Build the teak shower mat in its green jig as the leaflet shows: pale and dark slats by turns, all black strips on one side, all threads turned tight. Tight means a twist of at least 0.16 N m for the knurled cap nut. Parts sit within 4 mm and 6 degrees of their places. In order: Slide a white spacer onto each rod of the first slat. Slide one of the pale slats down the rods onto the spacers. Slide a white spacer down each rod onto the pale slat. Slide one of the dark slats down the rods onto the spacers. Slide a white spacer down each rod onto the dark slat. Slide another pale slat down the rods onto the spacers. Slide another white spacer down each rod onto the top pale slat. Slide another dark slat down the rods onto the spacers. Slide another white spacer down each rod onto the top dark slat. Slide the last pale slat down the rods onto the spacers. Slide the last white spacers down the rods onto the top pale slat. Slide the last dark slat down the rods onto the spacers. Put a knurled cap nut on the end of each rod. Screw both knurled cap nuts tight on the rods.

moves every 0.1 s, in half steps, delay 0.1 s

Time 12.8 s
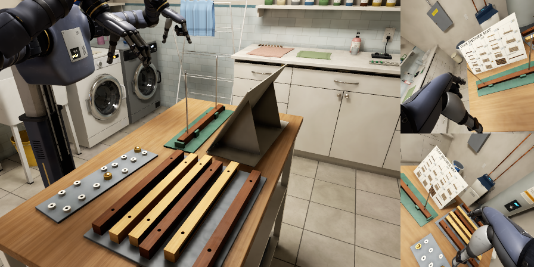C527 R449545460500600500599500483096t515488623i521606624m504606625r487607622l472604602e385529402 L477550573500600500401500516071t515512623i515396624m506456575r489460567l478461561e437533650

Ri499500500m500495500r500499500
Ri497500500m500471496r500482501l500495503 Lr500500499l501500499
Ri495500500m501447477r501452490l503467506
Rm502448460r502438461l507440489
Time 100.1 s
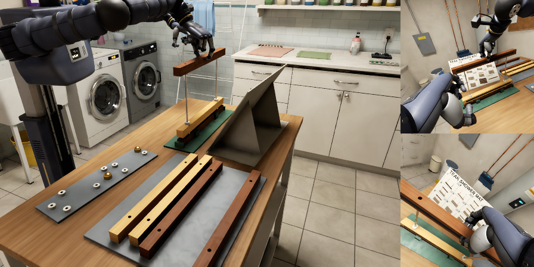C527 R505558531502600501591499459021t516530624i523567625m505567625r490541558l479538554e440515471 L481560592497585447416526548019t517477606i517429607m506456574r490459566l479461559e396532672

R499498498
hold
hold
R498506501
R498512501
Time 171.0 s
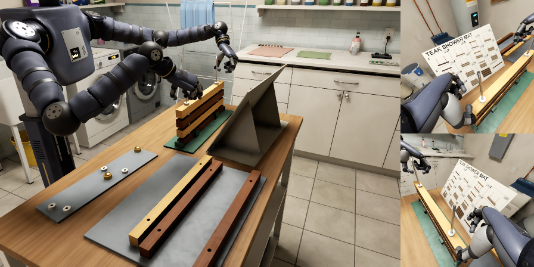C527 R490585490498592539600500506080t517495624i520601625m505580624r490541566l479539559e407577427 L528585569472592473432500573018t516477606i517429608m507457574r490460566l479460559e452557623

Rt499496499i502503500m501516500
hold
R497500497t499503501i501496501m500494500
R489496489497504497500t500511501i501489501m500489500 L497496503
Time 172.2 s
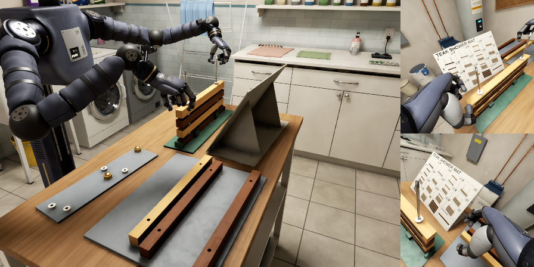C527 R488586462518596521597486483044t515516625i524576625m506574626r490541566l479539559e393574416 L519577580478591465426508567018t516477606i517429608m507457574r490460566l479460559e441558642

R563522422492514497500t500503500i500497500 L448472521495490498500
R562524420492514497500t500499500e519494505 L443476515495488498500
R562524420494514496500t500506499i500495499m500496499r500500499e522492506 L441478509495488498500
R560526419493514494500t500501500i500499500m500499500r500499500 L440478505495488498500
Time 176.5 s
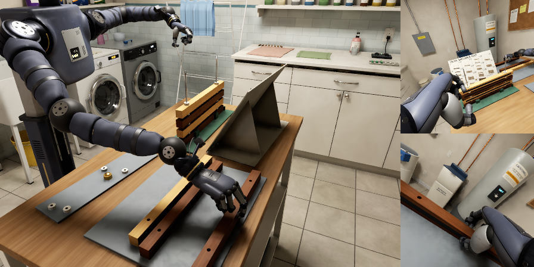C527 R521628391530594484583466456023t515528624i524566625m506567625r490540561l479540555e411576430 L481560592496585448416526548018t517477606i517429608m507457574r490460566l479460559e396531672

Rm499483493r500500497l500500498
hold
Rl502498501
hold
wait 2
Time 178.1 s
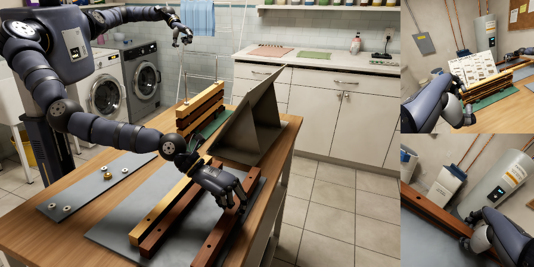C527 R522622391530594484583466456023t515528624i524566625m506566624r491540559l480538554e409575428 L481560592496585448416525548018t516477606i517429608m507457574r490460566l479460559e396531672

R505424507500502500500e495476478
R513420516
R522416528501504502500
R530410537503508501500
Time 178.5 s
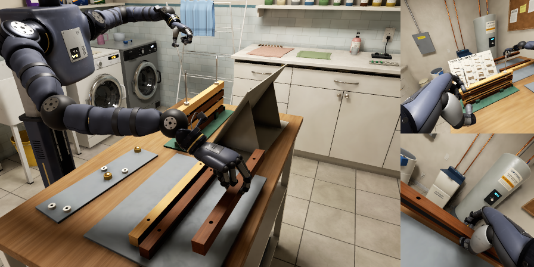C527 R524605394529594483582466454023t515528624i524566625m506566624r491540559l480538554e410570425 L481560592496585448416525548018t516477606i517429608m507457574r490460566l479460559e396531672

R533406543503508501500
R533406545501508502500
R530408546500508500500
R525412550500506500500 L498500501
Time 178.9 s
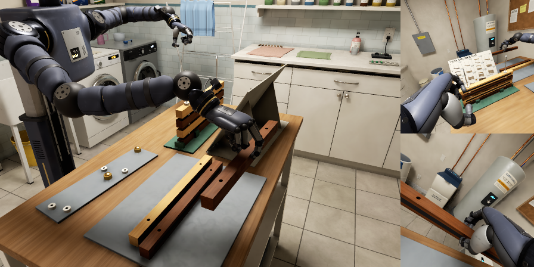C527 R532585404528594483579467448023t515528624i524566625m506566624r491540559l480538554e419562430 L481560592496585448416525548018t517477606i517429608m507457574r490460566l479460559e396531672

R521416556
R514420566501502502500
R505426576501500502500e525468518
R498430581499496503500
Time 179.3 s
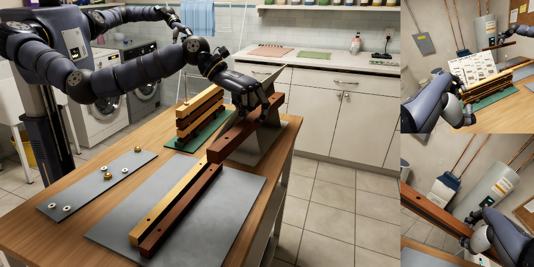C527 R535567418527595483579468447023t515528624i524566625m506566624r491540559l480538554e426555435 L481560592496585448416525548018t517477606i517429608m507457574r490460566l479460559e396531672

R490442586501494502500
R483450589501492502500
R479458591501490502500
R476462594501490502500
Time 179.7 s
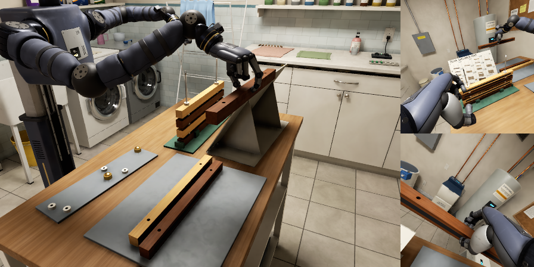C527 R532556438527595484582469452023t515528624i524566625m506566624r491540559l480538554e428553438 L481560592496585448416525548018t516477606i517429608m507457574r490460566l479460559e396530672

R472468596501490502500
R471472598501492502500e509498518
R469478597501494502500
R469482599501494502500
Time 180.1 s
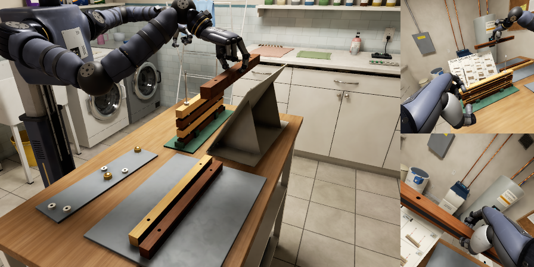C527 R526550459527595486585470457023t515528624i524566625m506566624r491540559l480538554e431553442 L481560592496585448416525548018t516477606i517429608m507457574r490460566l479460559e396531672

R469488599501494502500
R469492599
R467496600
R465500599e517488536
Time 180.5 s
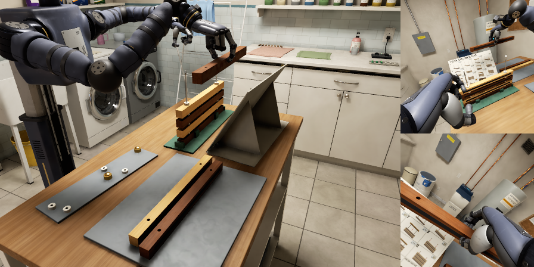C527 R519548481527595487586470459023t515528624i524566625m506566624r491540559l480538554e435554452 L481560592496585448416525548018t516477606i517429608m507457574r490460566l479460559e396531672

R465504599501500502500e516466524
R467504598e516458524
R467506598e517454530
R465506599502502504500e517446536
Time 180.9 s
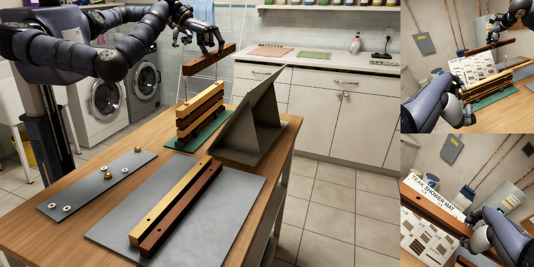C527 R511550503526596487586471459023t515528624i524566625m506566624r491540559l480538554e439546458 L481560592496585448416525548018t516477606i517429608m507457574r490460566l479460559e396530672

R465506599e516444545
R468508595e514446550
R474510584e510448550 Le502502499
R483514570503502501500e507458549
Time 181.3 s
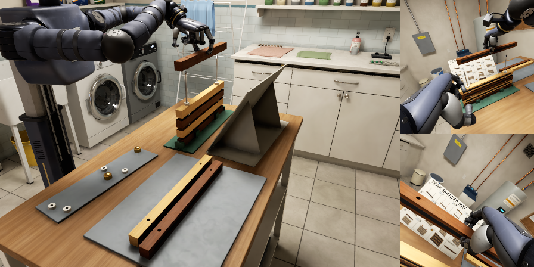C527 R505553524525596487586472458023t515528624i524566625m506566624r491540559l480538554e442534468 L481560593496585448416525548018t516477606i517429608m507457574r490460566l479460559e396531672

R495514545e504474535
R501514523e502484521
R503508507e500488506
Re499488498
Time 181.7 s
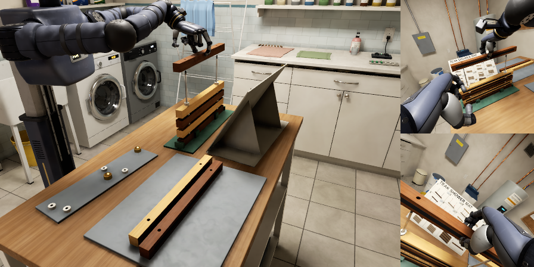C527 R504556531525596488586473456023t515528624i524566625m506566624r491540559l480538554e442530473 L481560593496585448416526548018t516477606i517429608m507457574r490460566l479460559e396531672

hold
R498498501
hold
hold
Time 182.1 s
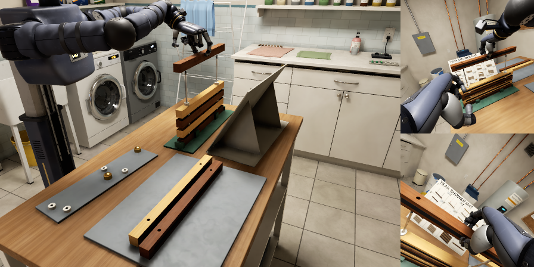C527 R504556531525596488586473457023t515528624i524566625m506566624r491540559l480538554e442529473 L481560592496585448416525548018t516477606i517429608m507457574r490460566l479460559e396530672

hold
hold
R498502501498500501500
R498508501
R500512500
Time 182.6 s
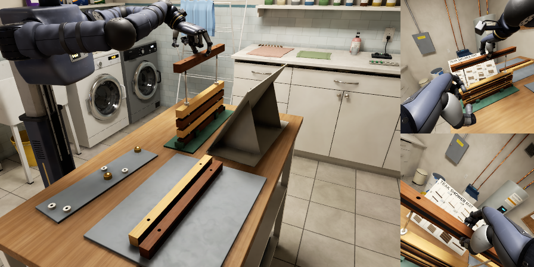C527 R504557531524596487586473457023t515528624i524566625m506566624r491540559l480538554e442529473 L481560592496585448416525548018t516477606i517429608m507457574r490460566l479460559e396530672

R500512500
R499510498
R497506499
R498502501
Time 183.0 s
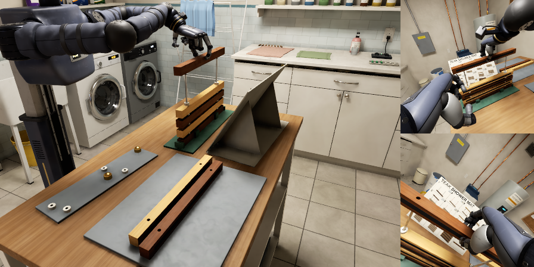C527 R504559531524596487586473457023t515528624i524566625m506566624r491540559l480538554e442531473 L481560592496585448416525548018t516477606i517429608m507457574r490460566l479460559e396530672

hold
hold
hold
hold
R499506498
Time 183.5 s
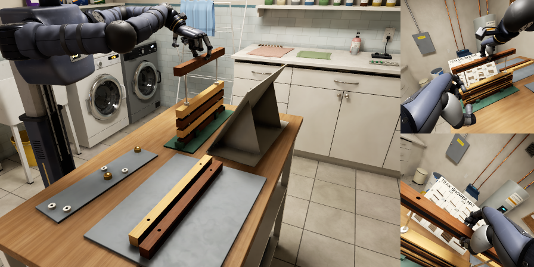C527 R504559532524596487586473457023t515528624i524566625m506566624r491540559l480538554e442531473 L481560592496585448416525548018t516477606i517429608m507457574r490460566l479460559e396530672

R499512498
R499514498
R500512500
R498508501
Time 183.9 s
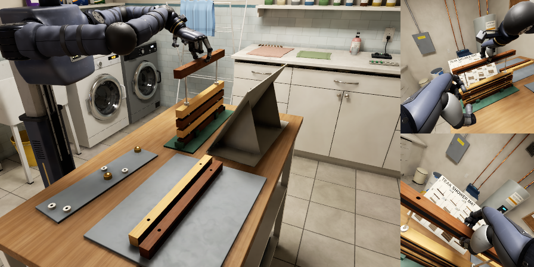C527 R505562531524596487586473457023t515528624i524566625m506566624r491540559l480538554e442533473 L481560592496585448416525548018t516477606i517429608m507457574r490460566l479460559e396530672

hold
hold
hold
hold
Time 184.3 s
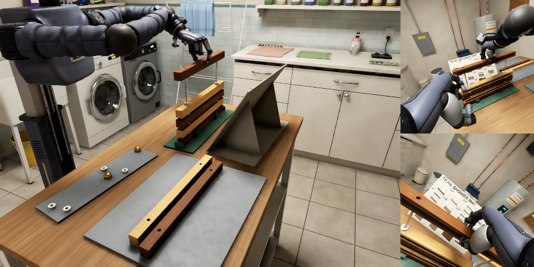C527 R504563532524596487586473457023t515528624i524566625m506566624r491540559l480538554e442533473 L481560592496585448416526548018t516477606i517429608m507457574r490460566l479460559e396530672

R500510500
R500526500
R499544498
R499554498e499528498
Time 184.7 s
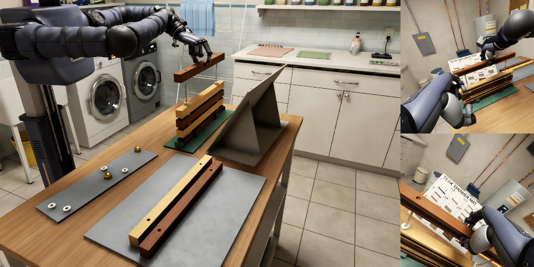C527 R504567532524596487586473457023t515528624i524566625m506566624r491540559l480538554e442537473 L481560592496585448416526548018t516477606i517429608m507457574r490460566l479460559e396530672

R498562501e498526496
R498562501
R499556498
R500546500
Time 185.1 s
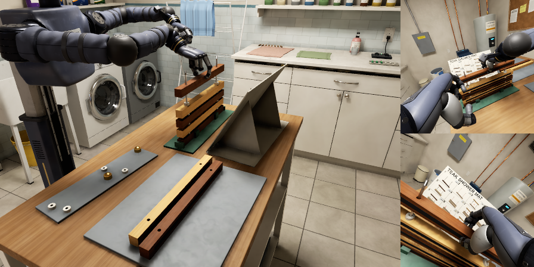C527 R504581532524596487586473457023t515528624i524566625m506566624r491540559l480538554e442543473 L481560592496585448416526548018t516477606i517429608m507457574r490460566l479460559e396532672

R497534499
R497518499
R500508500
R500502500
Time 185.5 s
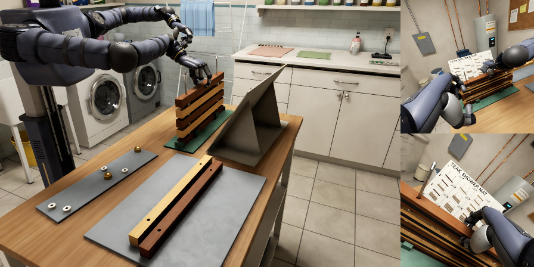C527 R504588531524596487586473457023t515528624i524566625m506566624r491540559l480538554e442546473 L481560592496585448416526548018t516477606i517429608m507457574r490460566l479460559e396532672

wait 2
Rt503528489i498485495m499487495l499500500
Rt501510498i499495499m500496499l499500500
Rt500499500i500501500m500501500l501500500
Rt500498500i500502500m500502500l501500500
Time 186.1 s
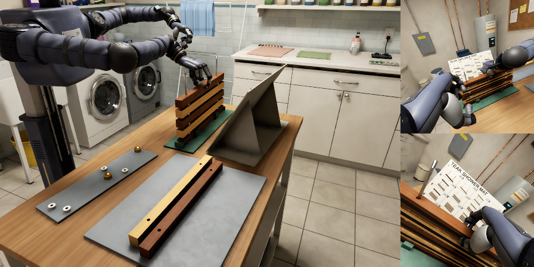C527 R504588531524596487586473457025t515526625i524566625m506567625r490540558l479538554e442546473 L481560592496585448416526548018t516477606i517429608m507457574r490460566l479460559e396532672

Rt500498500i500503500m500503500
Rt500497500i500504500m500504500
Rt500492499i500507500m500507500r500500503l500500503
Rt500494500i500505500m500505500r500500504
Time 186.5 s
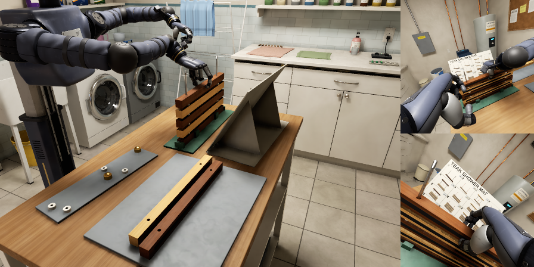C527 R504588531524596487586473457035t515522624i524572625m506572625r491540559l479538555e442546473 L481560592496585448416526548018t517477606i517429608m507457574r490460566l479460559e396532672

Rt500497500m500502500r500499503
Rr500500502l500500501
R500498500r500500502l500500501
R500488500
R500474500r500500502l500501501
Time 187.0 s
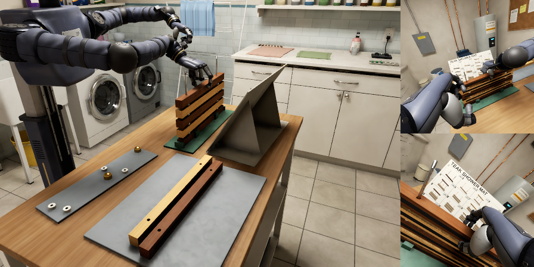C527 R504588531524596487586473457040t515519624i524574625m506574625r491540563l479538558e442546473 L481560592496585448416526548018t517477606i517429608m507457574r490460566l479460559e396532672

R499460498r499500502
R497452499l500501501e503472501
R498460501l500500501e502470499
R500474500e502484504
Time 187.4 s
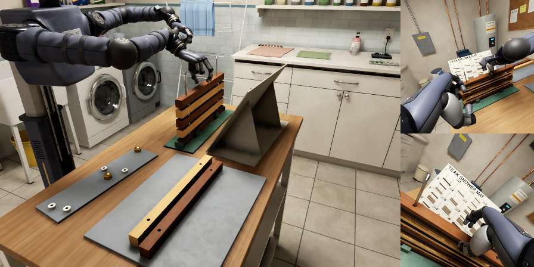C527 R504578531524596487586473457040t515519624i524574625m506574625r490540565l479539559e442540472 L481560592496585448416526548018t516477606i517429608m507457574r490460566l479460559e396531672

R500490500r500500501e501496502 Le498500501
hold
hold
hold
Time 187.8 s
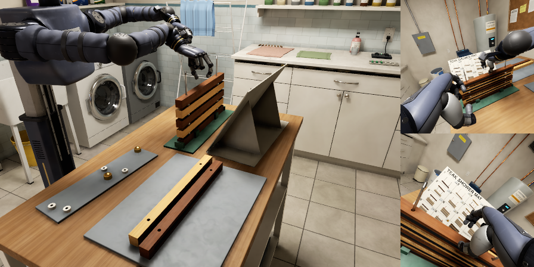C527 R504577531524596487586473457040t515519624i524574625m506574625r490540566l478539559e442540473 L481560592496585448416525548018t517477606i517429608m507457574r490460566l479460559e396531672

hold
Rt500497500i499505501m500496499
Rt500488502i497515502m499481487
Rt500477500i494523500m499474471
Rt500474498i493522498m500476456
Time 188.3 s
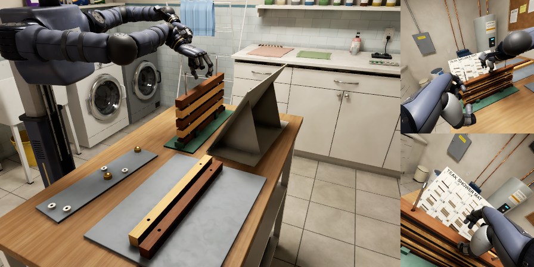C527 R504577531524596487586473457047t515511626i522585627m505561617r490540566l478539559e442540473 L481560592496585448416526548018t516477606i517429608m507457574r490460566l479460559e396531672

Rt500481497i494516497m501488468
Rm501499483
Rm500500493
Rm500500496
